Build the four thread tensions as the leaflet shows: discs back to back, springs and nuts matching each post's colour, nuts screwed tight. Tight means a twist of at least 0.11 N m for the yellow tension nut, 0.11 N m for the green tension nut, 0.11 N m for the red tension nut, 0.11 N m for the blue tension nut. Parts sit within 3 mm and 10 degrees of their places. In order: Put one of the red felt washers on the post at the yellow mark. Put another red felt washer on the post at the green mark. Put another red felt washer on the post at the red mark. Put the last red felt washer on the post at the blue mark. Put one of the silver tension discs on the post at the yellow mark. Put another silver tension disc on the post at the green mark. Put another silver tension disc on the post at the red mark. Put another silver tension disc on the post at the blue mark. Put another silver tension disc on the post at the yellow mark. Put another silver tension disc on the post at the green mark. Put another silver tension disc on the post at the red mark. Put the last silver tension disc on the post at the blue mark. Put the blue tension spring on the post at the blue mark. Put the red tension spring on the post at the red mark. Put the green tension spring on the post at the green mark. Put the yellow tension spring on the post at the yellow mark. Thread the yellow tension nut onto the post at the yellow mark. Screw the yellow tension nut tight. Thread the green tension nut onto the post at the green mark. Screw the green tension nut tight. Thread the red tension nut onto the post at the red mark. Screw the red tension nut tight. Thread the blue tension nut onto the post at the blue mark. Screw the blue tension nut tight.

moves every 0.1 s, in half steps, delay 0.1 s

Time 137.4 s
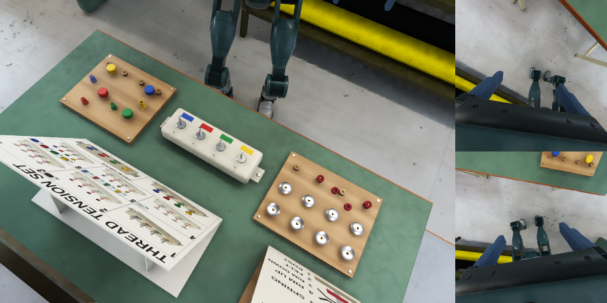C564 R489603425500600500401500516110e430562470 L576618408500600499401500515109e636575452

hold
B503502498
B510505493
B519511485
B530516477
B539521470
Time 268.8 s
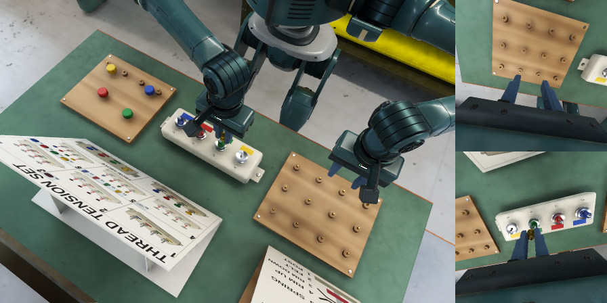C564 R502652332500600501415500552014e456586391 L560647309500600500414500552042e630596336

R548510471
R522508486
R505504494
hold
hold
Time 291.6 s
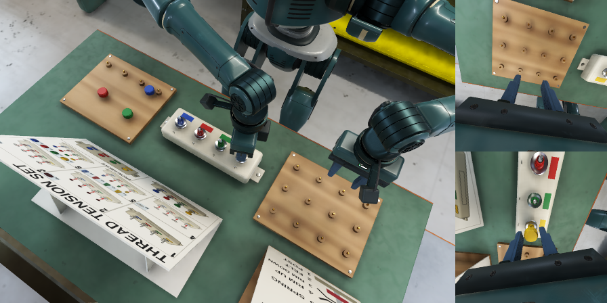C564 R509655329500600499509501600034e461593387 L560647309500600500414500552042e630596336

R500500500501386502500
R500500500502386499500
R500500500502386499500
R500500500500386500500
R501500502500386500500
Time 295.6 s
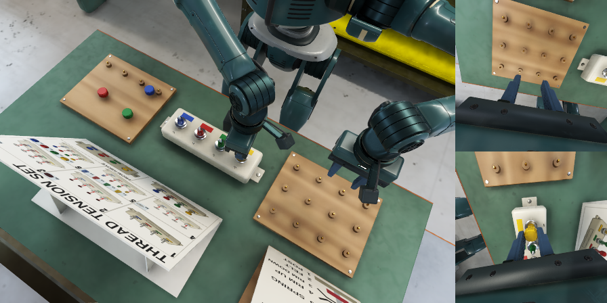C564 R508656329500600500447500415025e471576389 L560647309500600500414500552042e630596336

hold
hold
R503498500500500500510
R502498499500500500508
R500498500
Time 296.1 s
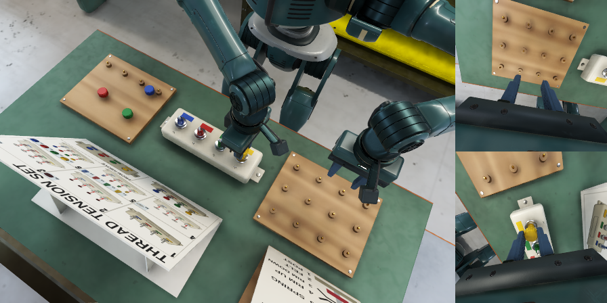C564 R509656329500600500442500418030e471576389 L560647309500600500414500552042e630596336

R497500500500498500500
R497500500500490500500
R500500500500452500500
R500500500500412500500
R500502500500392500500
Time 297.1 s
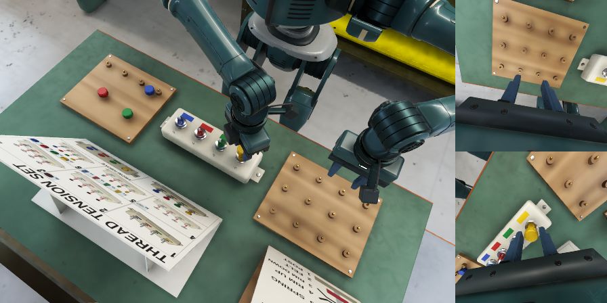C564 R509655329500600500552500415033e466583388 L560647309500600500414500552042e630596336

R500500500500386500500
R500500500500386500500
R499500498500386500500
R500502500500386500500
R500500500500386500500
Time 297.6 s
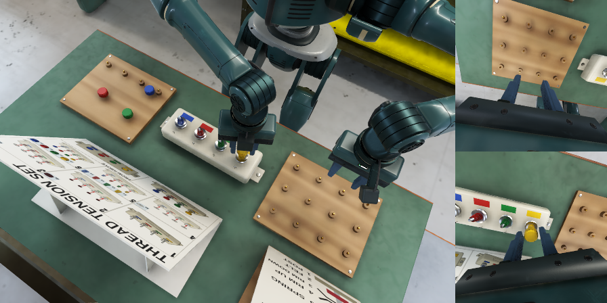C564 R509655329500600500599500512033e462589387 L560647309500600500414500552042e630596336

R500500500500386500500
R500500500500386500500
R500502500500384500500
R500500500500386500500
R500500500500388500500
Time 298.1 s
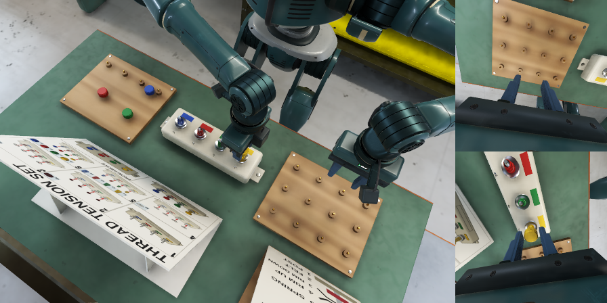C564 R509656329500600500540500592033e461593387 L560647309500600500414500552042e630596336

R500500500500384500500e499506498
R500500500500384500500
R500500500500386500500
R500500500500386500500
R500500500501386502500
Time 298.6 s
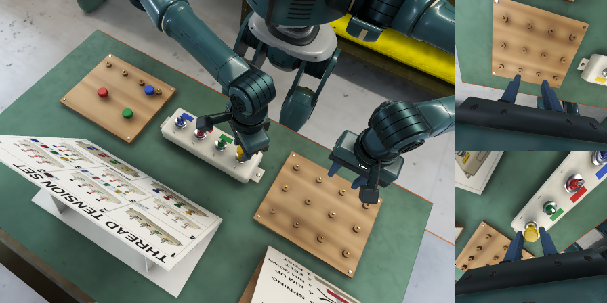C564 R509655329500600499450501587033e460595387 L560647309500600500414500552042e630596336

R500500500501386502500
R500502500500386500500
R498500501502384499500
R500500500502384499500
R500500500500392500487
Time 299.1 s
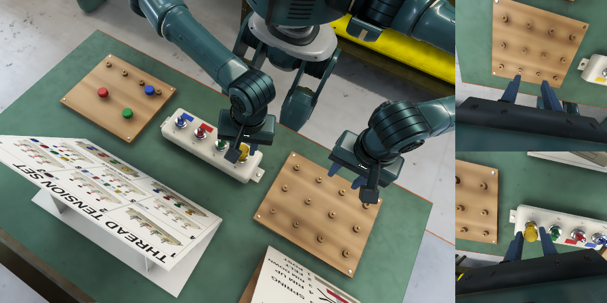C564 R508655329500600500400500490033e459599386 L560647309500600500414500552042e630596336

R500500500500434500500
R500500500500488500500
R500500500500546500500
R500500500500590500500
R500500500500610500494
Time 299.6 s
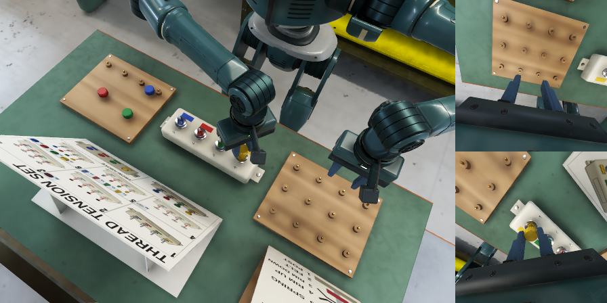C564 R509655329500600500406500465025e459599386 L560647309500600500414500552042e630596336

R500500500500614500500e503486500
R499500498500614500500
R499500498500614500500
R499500498501614502500
R497500500501614502500
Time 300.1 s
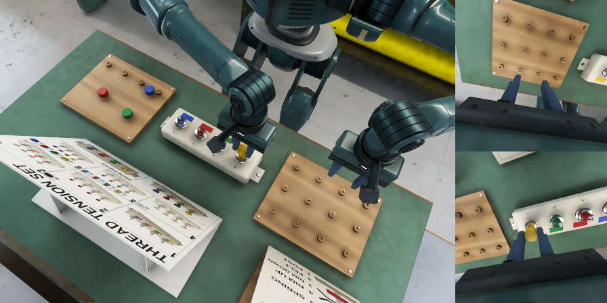C564 R509655329501600500421501562025e460596387 L560647309500600500414500552042e630596336

R497500500498614501500
R497500500500614503500e506484501
R497500500501616502500
R498500501500614500500
R498500501500614500500
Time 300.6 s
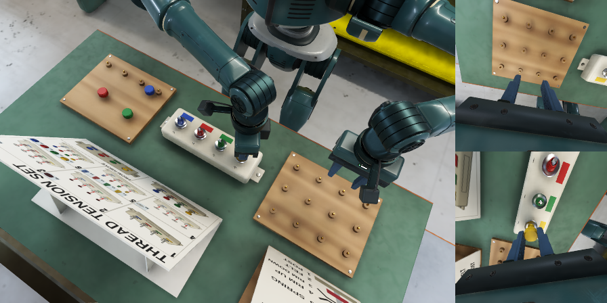C564 R509656329500600500523500597025e461593387 L560647309500600500414500552042e630596336

R498500501500614500500
R498500501501616502500e506480505
R498500501501616502500
R498500501501614502500
R500500503500612500500
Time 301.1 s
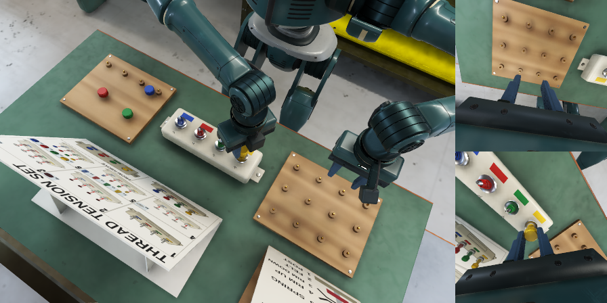C564 R509656329500600500592500539025e462590387 L560647309500600500414500552042e630597336

R500500503500614500500
R500500503500614500500
R500500503500614500500
R500498503502614499500e514476502
R501498502502614499500
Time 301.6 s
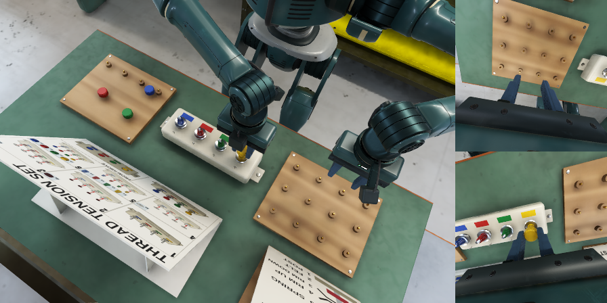C564 R508656329500600500574500433025e465584388 L560647309500600500414500552042e630596336

R501498502500614500500
R501498502500614500500
R501498502500612500500
R501498502500614500500
R503498500500606500500
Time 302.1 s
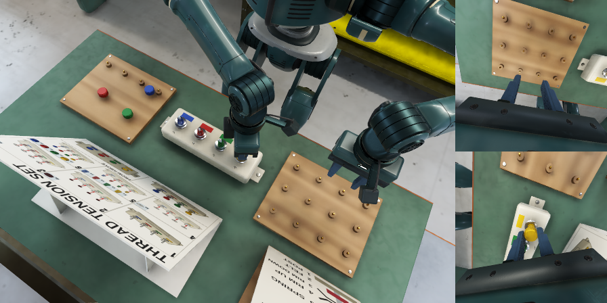C564 R508656329500600500480500402025e468579389 L560647309500600500414500552042e630596336

R503498500500568500500
R502498499500526500500
hold
hold
R502498499500500500510
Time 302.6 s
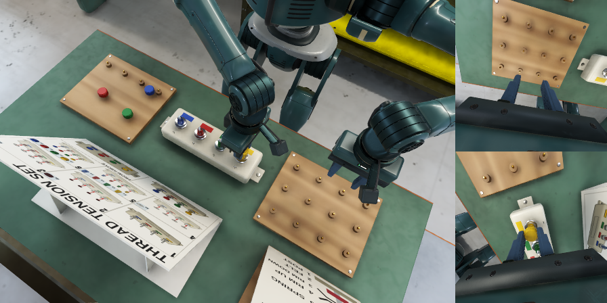C564 R508656329500600500443500418025e470577389 L560647309500600500414500552042e630596336

R500498500500500500508
hold
hold
R500500500500474500500
R500500500500432500500
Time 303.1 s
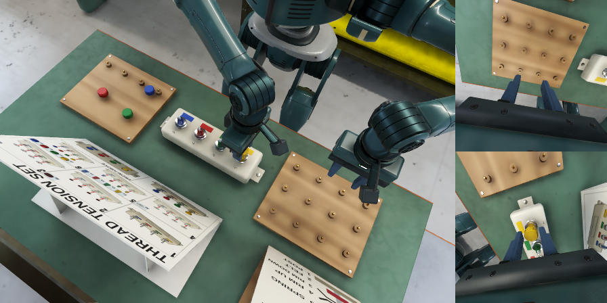C564 R508656329500600500444500417033e470578389 L560647309500600500414500552042e630596336

R500500500500402500500
R500500500500390500500
R500502500500388500500
R498502501500388500500
R498500501500388500500
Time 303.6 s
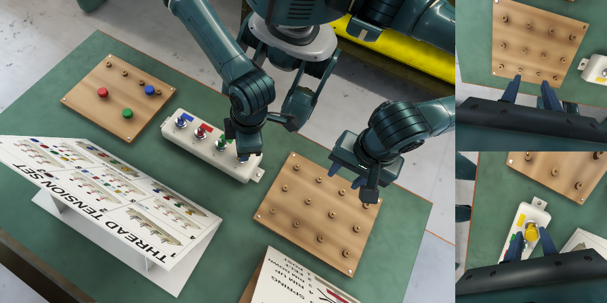C564 R509656329500600500530500405033e465583388 L560647309500600500414500552042e630596336

R500500500500388500500
R502500499500390500500
R500502500500388500500
R500500500500390500500
R500500500500388500500
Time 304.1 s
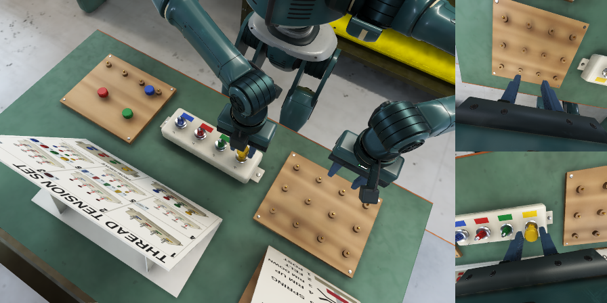C564 R509656329500600500597500476033e463588387 L560647309500600500414500552042e630596336

R499500498500390500500
R498502501500390500500e496510498
R500500500500390500500
R500500500500388500500
R500500500500388500500
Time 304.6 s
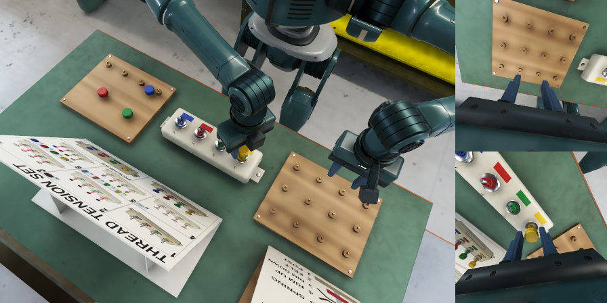C564 R508656329500600500572500569033e461591387 L560647309500600500414500552042e630597336

R500500500500388500500
R500500500500388500500
R500502500500390500500
R500500500500390500500
R500500500502390499500
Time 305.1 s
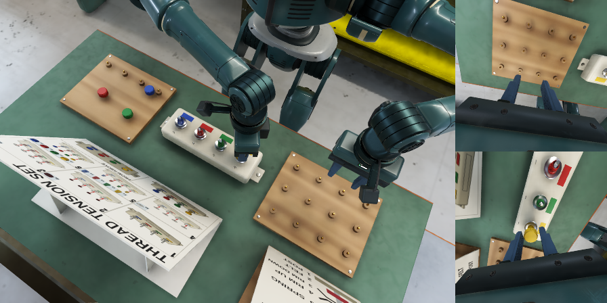C564 R508656329500600499480501598033e460595387 L560647309500600500414500552042e630597336

R500500500500412500481
R500500500500460500500
R500500500500518500500
R500500503501570502500
R498500501501600502500e506486501
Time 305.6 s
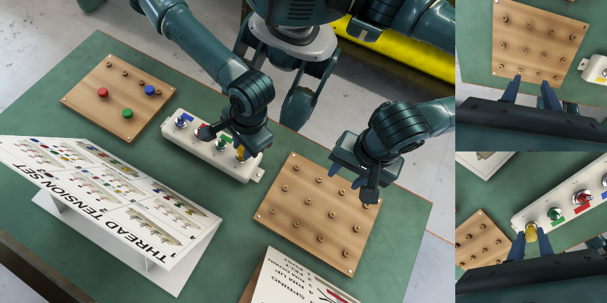C564 R509656329501600499447501585025e460596387 L560647309500600500414500552042e630597336

R498500501501612502500
R498500501500612500500
R498500501500612500500
R498500501500612500500
R498500501500612500500e505480504
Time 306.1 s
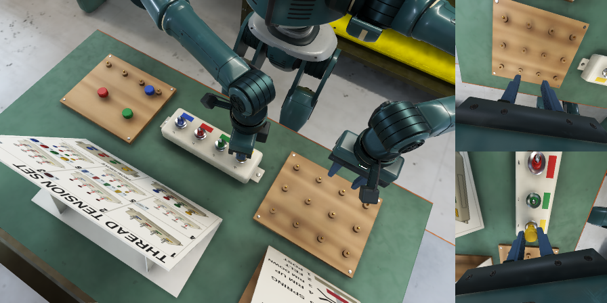C564 R509656329500600499533501594025e461593387 L560647309500600500414500552042e630596336

R498500501500612500500
R498500501500612500500
R498500501500614500500
R498500501500612500500
R498500501500612500500
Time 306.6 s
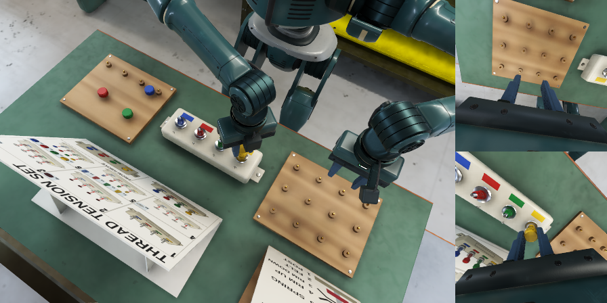C564 R509656329500600500599500512025e463588387 L560647309500600500414500552042e630597336

R498500501500612500500
R498500501500612500500
R498500501500612500500e511476504
R498500501500608500500
R498498501500600500500
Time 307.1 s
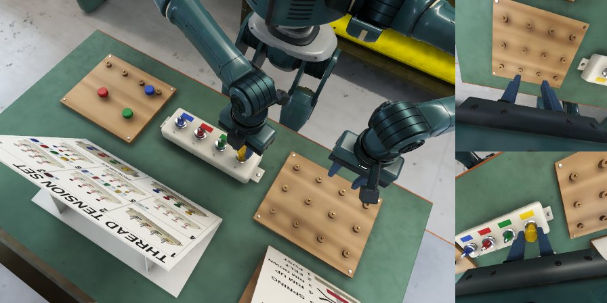C564 R509656329500600500570500429025e465585388 L560647309500600500414500552042e630596336

R498498501500594500500
R498498501500592500500
R498498501500572500500
R498498501500538500500
hold
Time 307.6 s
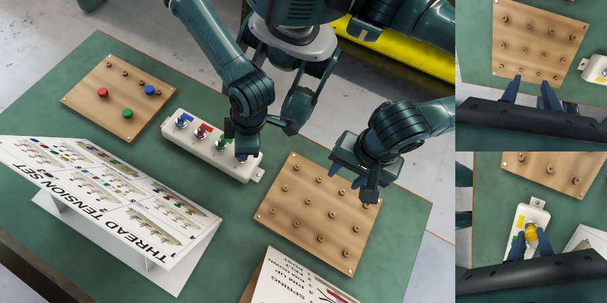C564 R508656329500600500497500400025e467581388 L560647309500600500414500552042e630596336

hold
R501498502500502500512
hold
hold
hold
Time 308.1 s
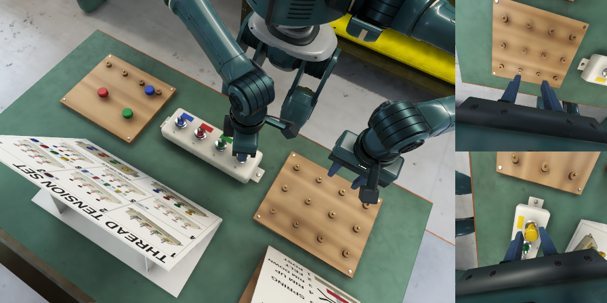C564 R509656329500600500492500400037e467580389 L560647309500600500414500552042e630596336

R497498500
R494480502
R485464506500494500500
R456468518500458500500
R427484530500422500500
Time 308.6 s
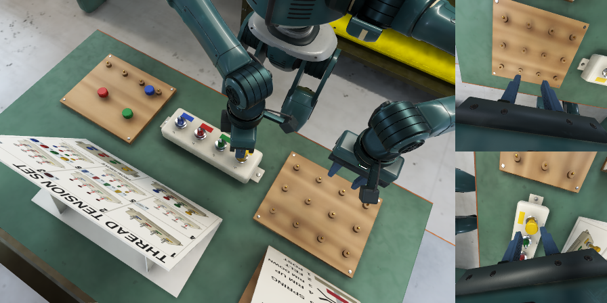C564 R504650331500600500503500400037e463578391 L560647309500600500414500552042e630596336

R409496538500404500500
R408500541500400500500
R408500541500398500500
R407500540501398502500
R406500541501398502500
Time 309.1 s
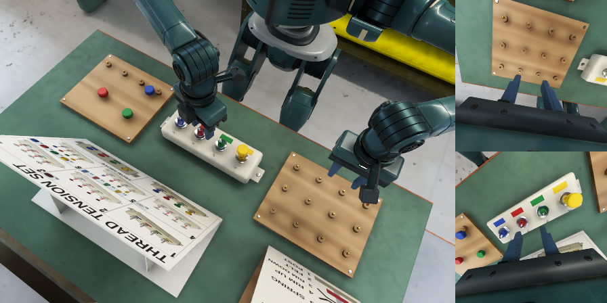C564 R480650341500600500580500440037e440580403 L560647309500600500414500552042e630596336

R406502541500398500500e434514559
R406500541500398500500
R407500540501400502500
R407502540503398500500
R407506540503398500500
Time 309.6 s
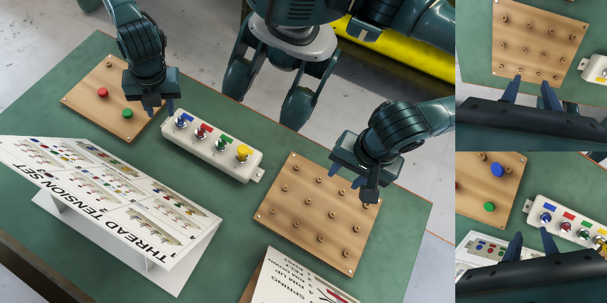C564 R456650351500600500596500528037e425585419 L560647309500600500414500552042e630597336

R407514540500398500500
R412524539500400500500
R422542536501398502500e472530549
R439554528500398500500e479530536
R463554518502398499500e488528517
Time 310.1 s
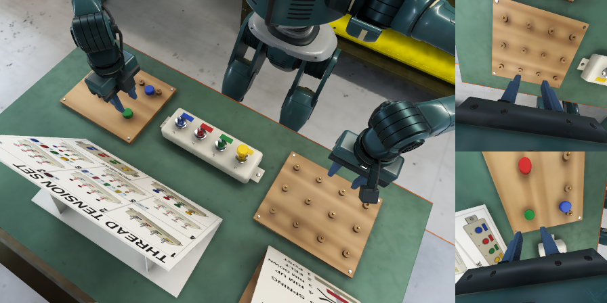C564 R434658361500600500536500593037e416593433 L560647309500600500414500552042e630597336

R482544506500404500500
R496526501500438500500
hold
R500500500
hold
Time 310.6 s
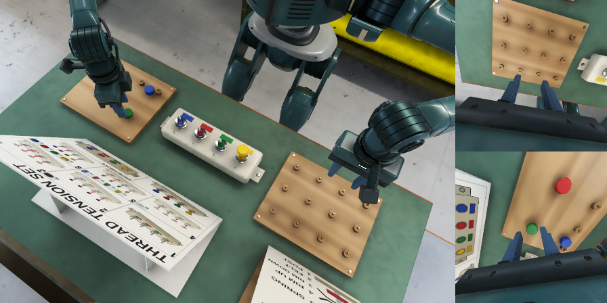C564 R432664361500600500491500600037e415597434 L560647309500600500414500552042e630596336

R500502500
R503516500
R504530502
R504536502
R501532502
R501520502
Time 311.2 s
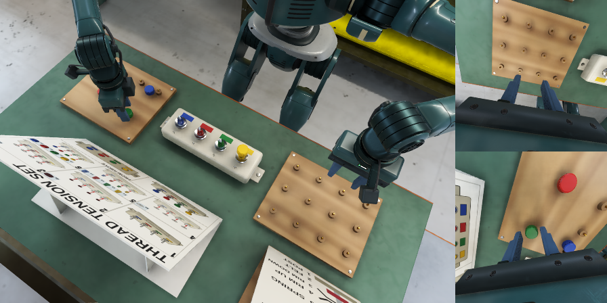C564 R433671362500600500491500600037e415600433 L560647309500600500414500552042e630596336

R500506500
hold
R500500500500500500480
hold
hold
hold
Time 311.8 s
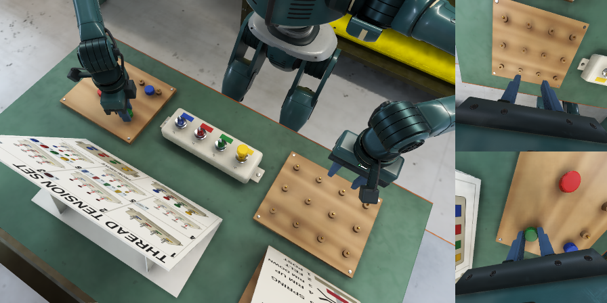C564 R433672362500600500491500600025e415600433 L560647309500600500414500552042e630596336

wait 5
R500502500
hold
hold
R502476499
R505448496500496500500
R520420490500482500500
R540414483500468500500
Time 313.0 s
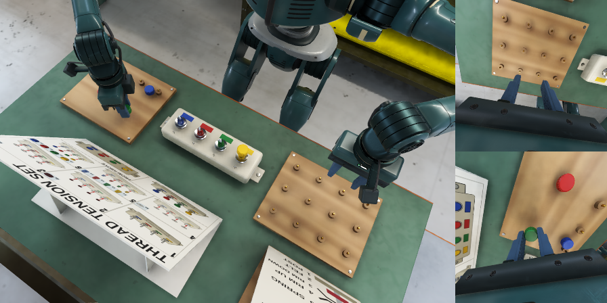C564 R434662361500600500486500599025e415597433 L560647309500600500414500552042e630596336

R567428472500460500500e522460463
R588452464500456500500
R597476460500458500500
R603490458500458500500
R603500458500458500500
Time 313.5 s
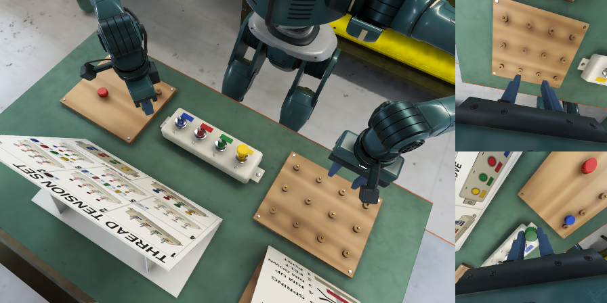C564 R456651352500600500450500587025e423590419 L560647309500600500414500552042e630597336

R605500456500458500500
R603500458499458498500
R603500458499456498500e561498434
R602502459499458498500
R597500462500460500500
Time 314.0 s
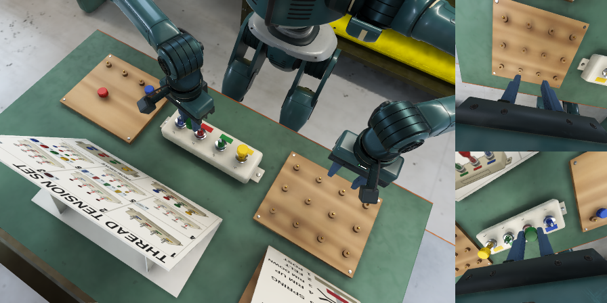C564 R481651342500600500423500564025e434591404 L560647309500600500414500552042e630597336

R576506471500476500500
R552512479
R526508488
hold
R500500500
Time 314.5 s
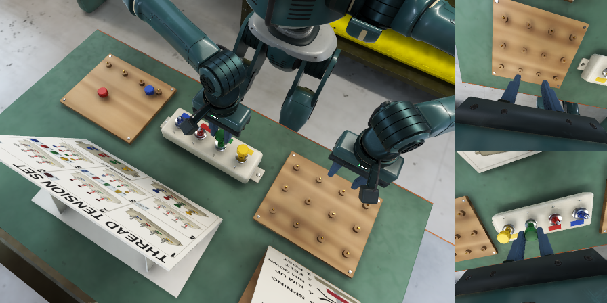C564 R496652336500600500415500552025e447592394 L560647309500600500414500552042e630597336

hold
R498502501500498500500
R498504501
R500508500500500500500
R499512498
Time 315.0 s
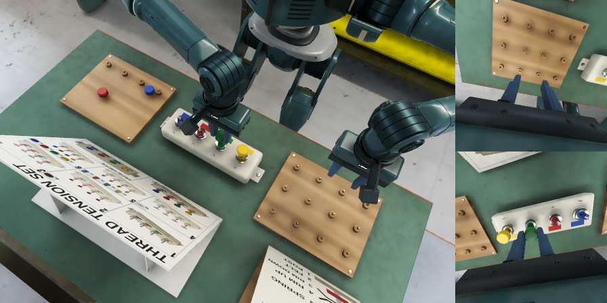C564 R496653337500600500414500552025e447592394 L560647309500600500414500552042e630597336

R500514500
hold
R500504500
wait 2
R500504500500544500500
R500504500500588500500
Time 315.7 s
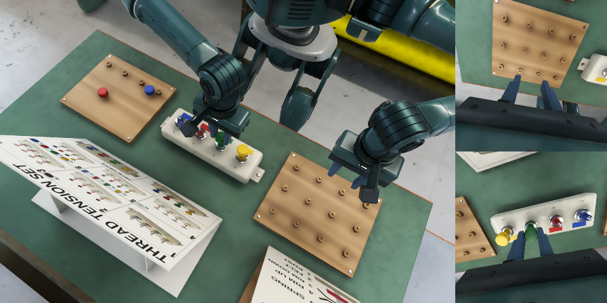C564 R496655336500600500416500554025e447593394 L560647309500600500414500552042e630597336

R500504500500608500500e504484502
R500504500500610500500
R500504500500610500500
R500504500500610500500
R500504500498610501500
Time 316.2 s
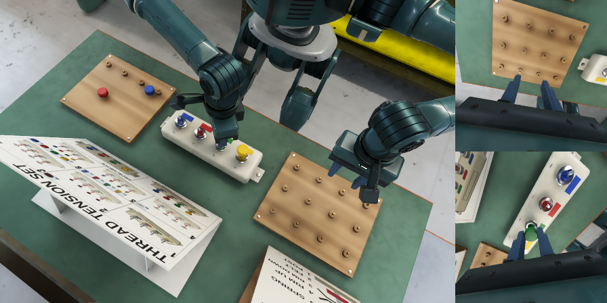C564 R496655336500600500486500599025e448590394 L560647309500600500414500552042e630597336

R500504500500610500500e508478501
R500504500500612500500
R500502500500612500500
R500502500500610500500
R500502500501608502500
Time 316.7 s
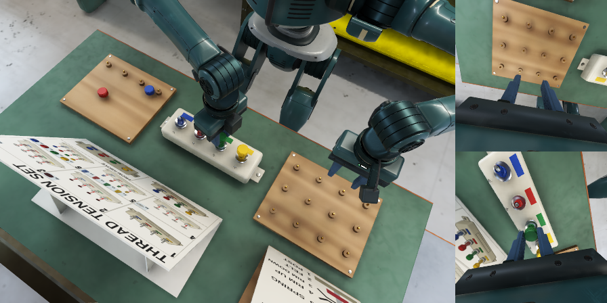C564 R496655336500600500576500565025e450585395 L560647309500600500414500552042e630596336

R500502500501610502500
R500502500500610500500
R500502500500608500500e515474504
R500502500500608500500
R500502500500608500500
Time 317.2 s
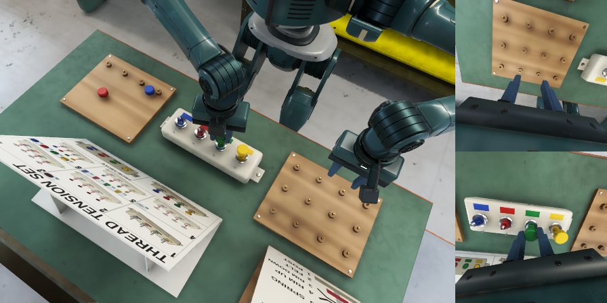C564 R496655336500600500593500463025e453579395 L560647309500600500414500552042e630597336

R500502500500610500500
R500502500500610500500
R500502500500610500500
R500502500500608500500
R500502500500610500500
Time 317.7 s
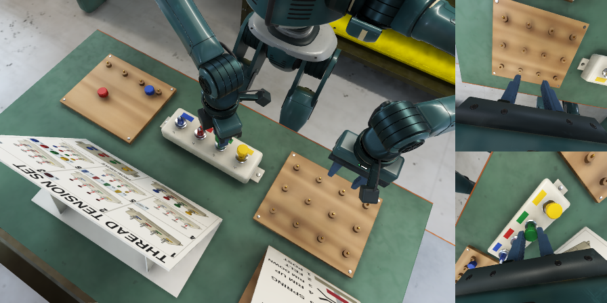C564 R496655337500600500519500402025e458573396 L560647309500600500414500552042e630597336

R500500500500608500500e531472502
R500500500500600500500
R502500499500564500500
R500500500500526500500
hold
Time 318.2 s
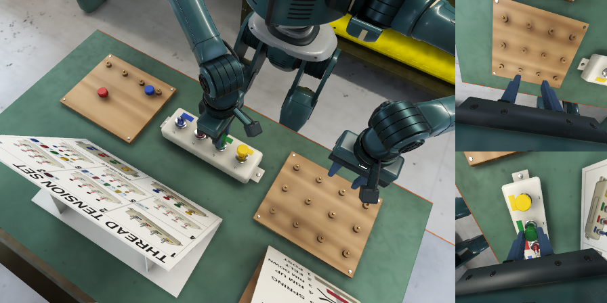C564 R496655337500600500445500417025e463568396 L560647309500600500414500552042e630597336

hold
R500500500500496500510
R502500499500486500508
R502500499500450500500
R500500500500412500500
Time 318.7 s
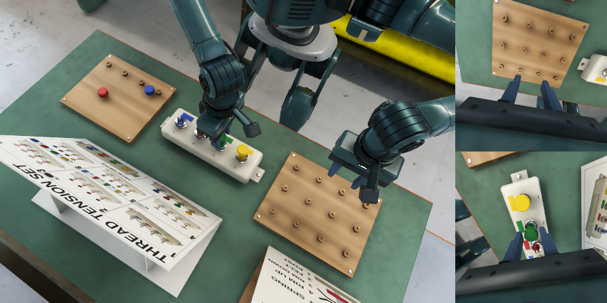C564 R496655337500600500448500415034e463568396 L560647309500600500414500552042e630597336

R498502501500390500500
R498502501500386500500
R500500500500386500500
R500500500500386500500
R500502500500386500500
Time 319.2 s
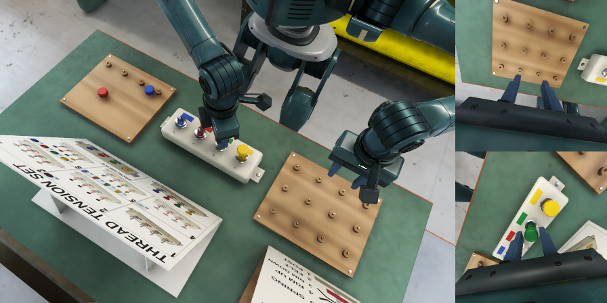C564 R496655337500600500537500407033e456575396 L560647309500600500414500552042e630597336

R500502500500388500500
R500500500500388500500
R499500498500386500500
R499500498500386500500
R500500500500386500500e492514499
